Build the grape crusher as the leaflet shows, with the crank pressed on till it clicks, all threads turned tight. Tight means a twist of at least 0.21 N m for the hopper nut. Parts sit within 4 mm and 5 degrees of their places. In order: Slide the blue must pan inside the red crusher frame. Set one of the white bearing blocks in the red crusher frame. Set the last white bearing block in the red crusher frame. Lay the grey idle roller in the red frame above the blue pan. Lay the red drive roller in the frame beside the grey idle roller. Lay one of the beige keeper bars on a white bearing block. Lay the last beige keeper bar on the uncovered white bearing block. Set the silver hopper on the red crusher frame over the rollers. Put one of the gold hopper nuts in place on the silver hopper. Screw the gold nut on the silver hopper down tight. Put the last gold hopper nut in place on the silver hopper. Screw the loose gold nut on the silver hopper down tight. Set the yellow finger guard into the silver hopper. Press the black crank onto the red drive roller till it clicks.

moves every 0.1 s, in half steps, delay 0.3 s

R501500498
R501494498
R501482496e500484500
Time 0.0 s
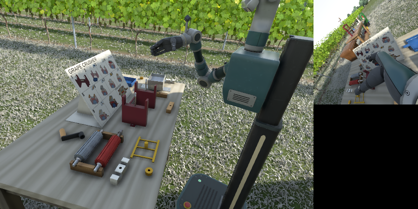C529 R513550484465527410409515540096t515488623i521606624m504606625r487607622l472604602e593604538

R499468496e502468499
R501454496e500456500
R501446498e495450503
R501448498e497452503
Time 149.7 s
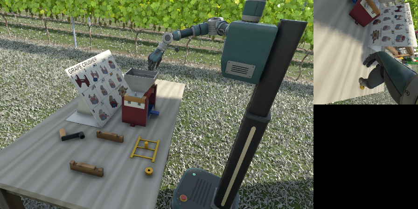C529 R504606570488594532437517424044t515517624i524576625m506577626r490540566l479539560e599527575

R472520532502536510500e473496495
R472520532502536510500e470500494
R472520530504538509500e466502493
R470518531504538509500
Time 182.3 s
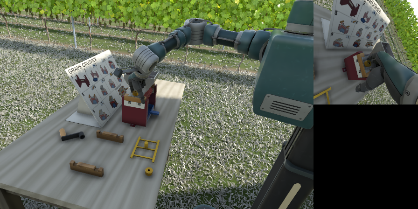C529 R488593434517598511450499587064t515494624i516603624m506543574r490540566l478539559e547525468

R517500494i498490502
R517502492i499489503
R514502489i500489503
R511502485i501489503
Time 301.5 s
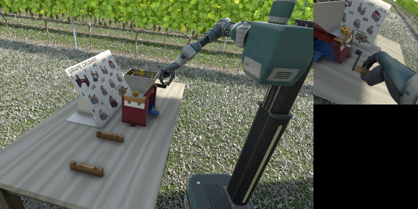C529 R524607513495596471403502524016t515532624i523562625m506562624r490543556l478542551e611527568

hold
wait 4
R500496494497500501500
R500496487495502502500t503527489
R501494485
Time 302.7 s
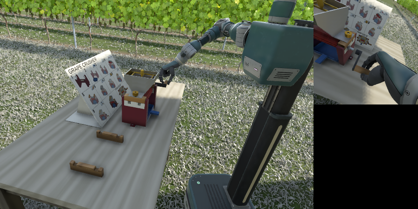C529 R524605510495595469403503524016t515532624i523562625m506562624r490543556l478542551e610527568

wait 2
R501498496
R500498494498500499500
R500498489
R500498489
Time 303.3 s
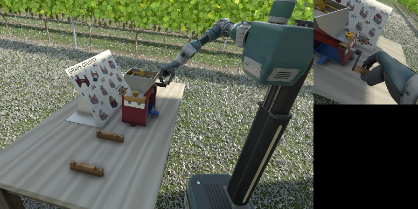C529 R524605510495595468403503524016t515532624i523562625m506562624r490543556l478542551e610527568

R502498490
R502498490
R500498489
R500498489
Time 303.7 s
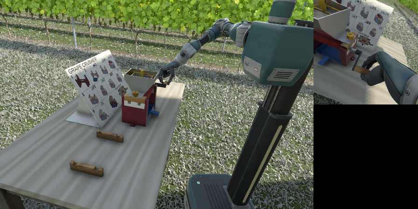C529 R523605508495594468403503524016t515532624i523562625m506562624r490543556l478542551e608528568

R500498489t502527489i498484493m500487494
R500498489
R498500489
R498498489
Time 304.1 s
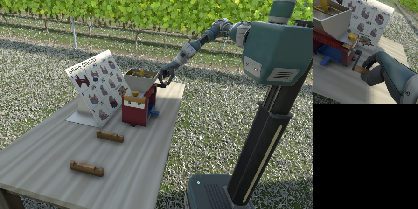C529 R523605506495594468403503524016t515532624i523562625m506562624r490543556l478542551e607528568

R498498489
R499498487
R500498487
R500498489
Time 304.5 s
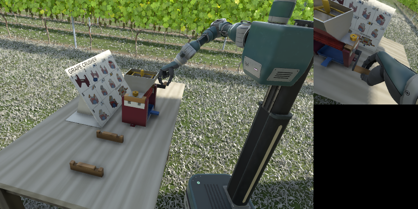C529 R522605504495594468403504524016t515532624i524562625m507562624r490543556l478542551e605528568

R500498487
R499498487
R501498498500500500500
hold
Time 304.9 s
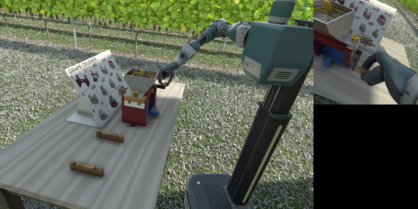C529 R522605503495595468403504525016t515531624i524562625m507562624r490543556l478542551e603529568

hold
R501498496499498502500
hold
hold
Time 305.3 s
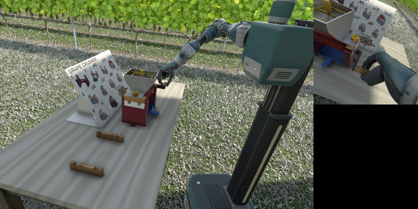C529 R522605503496595468403504525016t514531624i524561625m507562624r490543556l478542551e603529568

R503498499
R502496501
hold
R503498499
hold
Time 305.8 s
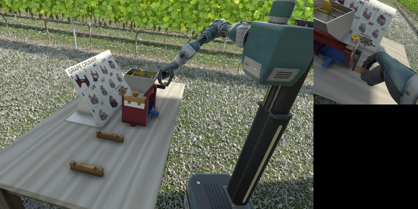C529 R522605503495595468403503524016t515531624i524561625m507562624r490543556l478542551e604529568

R503498499
hold
hold
R504498501
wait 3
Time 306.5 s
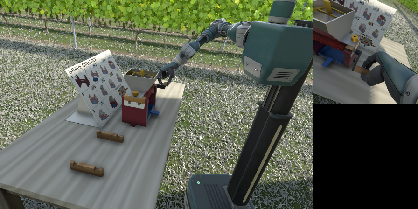C529 R522605504495595468403503524016t515531624i524561625m507562624r490543556l478542551e604529568

R502498501
R503498503
R504498506
R505498508
R503498499
hold
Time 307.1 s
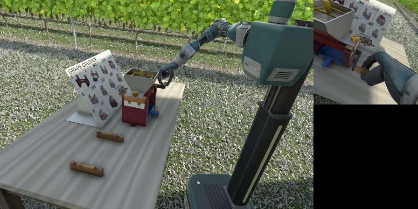C529 R522605504495594468403503524016t515531624i524562625m507562624r490543556l478542551e605528568

hold
R503498499
hold
hold
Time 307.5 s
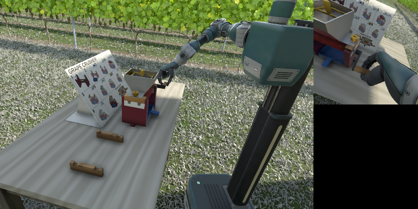C529 R522605504495594468403503524016t515531624i524562625m507562624r490543556l478542551e605528568

R503504499500500504500t502525491i497486495m498488495
R505510498502500511500t501520494i498488496m499491496
R505518498504500518500t501516495i498490497m499492497
R503524499506500524500t501514496i499491497m500494497
R500532500509500529500t501513497i499493498m499495498
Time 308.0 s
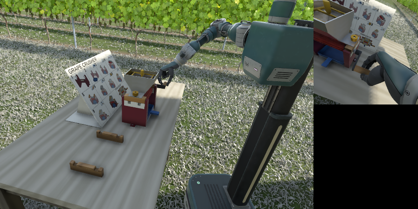C529 R522605504493594468403501524016t515531624i523562625m506562624r490543556l478542551e605529568

R497536501509502533500t501512497
R493536502508502537500t501511497i499495499m500497499
R490534503508500537500
R486532503508500537500t501511497
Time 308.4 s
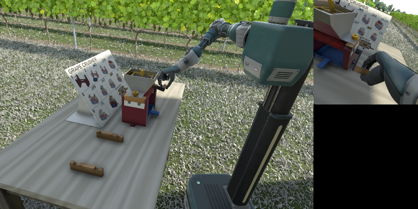C529 R521611504476593472405482524017t515529625i524561625m506562624r490543556l478542551e601530568

R482530502508500535500
R480524501507500528500m500498499
R480516501504500518500t500510497
R480510501503500510500i499495498
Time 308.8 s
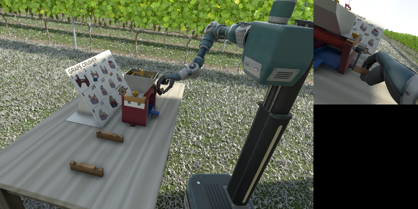C529 R517617505452584477413456523017t515530625i524561625m507562624r490543556l478542551e593537566

R482508502
R489502500
hold
R501496498
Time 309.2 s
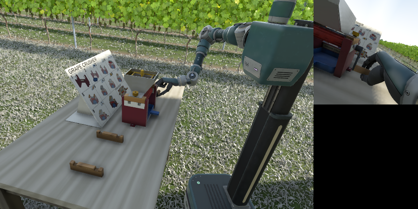C529 R512621506442579479419446522017t515530624i523561625m507561624r490543556l478542551e588541564

hold
R501498498t501507498i500497499
Rt500502500i500499500m500499500
R501500498t500499500i500501500m500501500
Rt500499500i500502500m500502500
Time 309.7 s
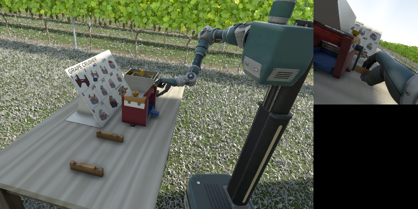C529 R511621506442579479419446522018t514528625i523561625m507561623r490543556l478542551e588541563

R500496500t500499500i500502500m500503500
R489486507t500498500i500503500m500503500
R480472514t501495499i500506500m500506500r500499501l500499501
R498444527t501490499i500512501m500512501r500500503l500500503
R524416539499500502500t501492499i500514501m500513502r500498505l501498505
R533408555t501497499m500510501r500499503l500499503
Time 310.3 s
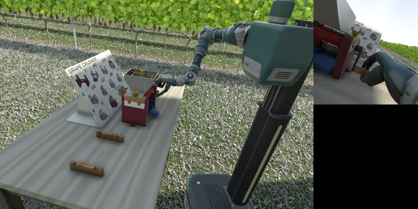C529 R509620507442579479419446521027t514522625i523564625m507564623r490543556l478542551e589540564

R526418567t500499500r500497504l501498504
R519426569r500498504
R515434563l501499503e599466498
R513444552t500501500r500500502e579476493
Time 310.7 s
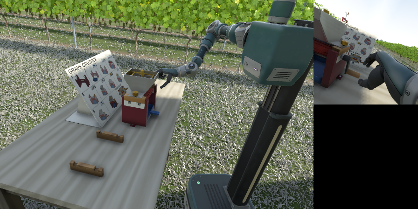C529 R513604517442578479419445522051t515512624i523578626m507578625r490541561l478540556e609528568

R513454541l500500501e558480492
R510466531r500501501e543486493
R505476521
R503488510
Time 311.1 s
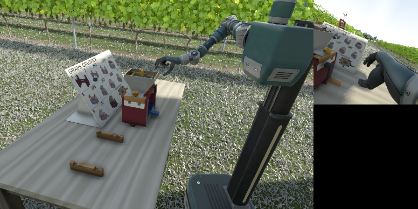C529 R516591530442579479419446521050t515514624i523579626m507579625r490539565l479539559e626521567

hold
hold
hold
hold
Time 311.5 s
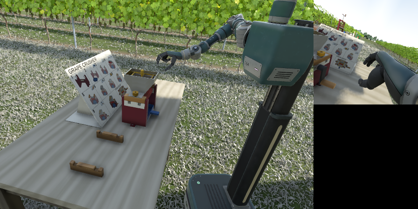C529 R517587534442579479419446521050t515514624i523579626m507579625r490540566l478539559e630520567

hold
R498498495
hold
hold
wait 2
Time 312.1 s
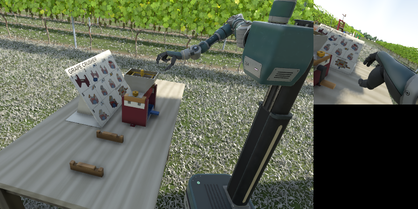C529 R516587534442578479419445521050t515514624i523579626m507579625r490540566l478539559e629520567

hold
hold
hold
hold
R499498497
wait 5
